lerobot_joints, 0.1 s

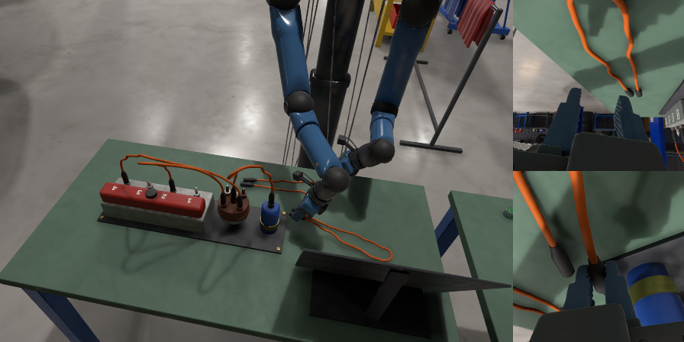R joints -26 35 54 -19 -104 -50, 560 -61 48, -10 -39 -91, 96 -27 2, 17. L joints -9 0 106 47 -106 88, 385 11 101, -20 -68 -70, 92 -37 10, 37. Torso joints 786. Base. Camera 1288 -94 930, -71 -11 -70, -18 98 3
{"right_j1.pos": -25.8, "right_j2.pos": 35.3, "right_j3.pos": 53.5, "right_j4.pos": -18.8, "right_j5.pos": -103.8, "right_j6.pos": -50.3, "right_grip.pos": 18, "left_j1.pos": -8.6, "left_j2.pos": 0.0, "left_j3.pos": 105.8, "left_j4.pos": 47.2, "left_j5.pos": -106.3, "left_j6.pos": 88.1, "left_grip.pos": 39, "t1.pos": 786.5, "forward.pos": 0.0, "left.pos": 0.0, "turn_left.pos": 0.0}

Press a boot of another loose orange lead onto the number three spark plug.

{"right_j1.pos": -26.2, "right_j2.pos": 36.1, "right_j3.pos": 59.8, "right_j4.pos": -19.9, "right_j5.pos": -106.7, "right_j6.pos": -52.5, "right_grip.pos": 0, "left_j1.pos": -9.2, "left_j2.pos": 2.8, "left_j3.pos": 102.4, "left_j4.pos": 47.1, "left_j5.pos": -106.3, "left_j6.pos": 87.8, "left_grip.pos": 39, "t1.pos": 786.5, "forward.pos": -0.1, "left.pos": 0.1, "turn_left.pos": 0.0}
